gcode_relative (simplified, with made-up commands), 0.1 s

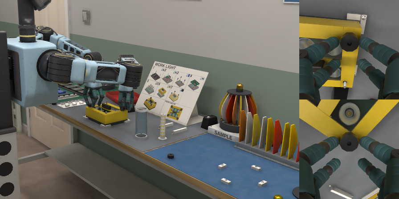R 512 -33 77, 1 0 -100, 77 64 0, 27, tips 18 -21 131, 19 22 131, -19 21 131, -19 -21 131. L 421 118 77, 0 0 -100, -9 100 0, 26, tips 18 21 131, 19 -21 131, -19 -21 131, -19 22 131. Base. Camera -575 -1484 604, 62 74 -26, 77 -64 2

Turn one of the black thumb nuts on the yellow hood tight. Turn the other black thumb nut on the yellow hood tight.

T1 G91 G1 X0.0 Y0.0 Z0.0 A0.0 B0.0 C-1.0 S19.5
T1 M100 (thumb) 0.0 2.3 0.0
T1 M100 (index) 0.0 -1.5 0.0
T1 M100 (middle) 0.0 -1.9 0.0
T1 M100 (ring) 0.0 1.9 0.0
T2 G91 G1 X0.0 Y0.0 Z-0.5 A0.0 B0.0 C-1.0 S18.6
T2 M100 (thumb) 0.0 3.0 0.1
T2 M100 (index) 0.0 2.0 0.0
T2 M100 (middle) 0.0 1.9 0.0
T2 M100 (ring) 0.0 -1.9 0.0
